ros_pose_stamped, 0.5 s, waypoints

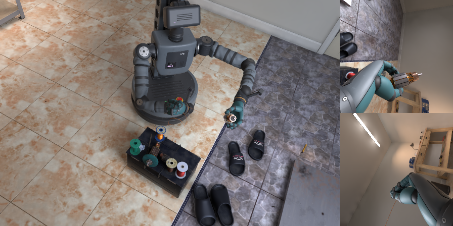R 507 -127 611, 73 -8 68, -30 -93 21, 0, tips 16 44 125, 25 49 125, 7 47 126, -10 43 56, -22 42 51. L 611 78 600, 29 -89 35, -81 -4 58, 35, tips 14 -22 124, 23 -73 125, 6 -70 125, -10 -43 56, -22 -42 51. Camera 1254 -508 1595, -57 26 -78, 29 95 11
right_pose: {position: {x: 0.5071, y: -0.1271, z: 0.6105}, orientation: {x: 0.401, y: 0.036, z: 0.897, w: 0.185}}
right_gripper: {position: 0.0000}
right_thumb: {thumb_x: 0.0162, thumb_y: 0.0438, thumb_z: 0.1252}
right_index: {index_x: 0.0247, index_y: 0.0495, index_z: 0.1255}
right_middle: {middle_x: 0.0070, middle_y: 0.0474, middle_z: 0.1257}
right_ring: {ring_x: -0.0098, ring_y: 0.0426, ring_z: 0.0556}
right_little: {little_x: -0.0221, little_y: 0.0421, little_z: 0.0509}
left_pose: {position: {x: 0.6112, y: 0.0779, z: 0.6000}, orientation: {x: 0.547, y: -0.162, z: 0.470, w: 0.674}}
left_gripper: {position: 0.0347}
left_thumb: {thumb_x: 0.0145, thumb_y: -0.0218, thumb_z: 0.1241}
left_index: {index_x: 0.0228, index_y: -0.0725, index_z: 0.1252}
left_middle: {middle_x: 0.0058, middle_y: -0.0704, middle_z: 0.1250}
left_ring: {ring_x: -0.0103, ring_y: -0.0433, ring_z: 0.0557}
left_little: {little_x: -0.0220, little_y: -0.0418, little_z: 0.0511}

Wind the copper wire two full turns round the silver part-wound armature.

right_pose: {position: {x: 0.4996, y: -0.1153, z: 0.6273}, orientation: {x: 0.407, y: 0.131, z: 0.845, w: 0.322}}
right_gripper: {position: 0.0001}
right_thumb: {thumb_x: 0.0161, thumb_y: 0.0568, thumb_z: 0.1207}
right_index: {index_x: 0.0222, index_y: 0.0429, index_z: 0.1233}
right_middle: {middle_x: 0.0058, middle_y: 0.0415, middle_z: 0.1225}
right_ring: {ring_x: -0.0099, ring_y: 0.0420, ring_z: 0.0559}
right_little: {little_x: -0.0215, little_y: 0.0413, little_z: 0.0512}
left_pose: {position: {x: 0.6294, y: 0.0603, z: 0.5611}, orientation: {x: 0.646, y: -0.132, z: 0.414, w: 0.627}}
left_gripper: {position: 0.0204}
left_thumb: {thumb_x: 0.0192, thumb_y: -0.0538, thumb_z: 0.1131}
left_index: {index_x: 0.0212, index_y: -0.0537, index_z: 0.1202}
left_middle: {middle_x: 0.0060, middle_y: -0.0563, middle_z: 0.1199}
left_ring: {ring_x: -0.0106, ring_y: -0.0426, ring_z: 0.0560}
left_little: {little_x: -0.0213, little_y: -0.0409, little_z: 0.0519}
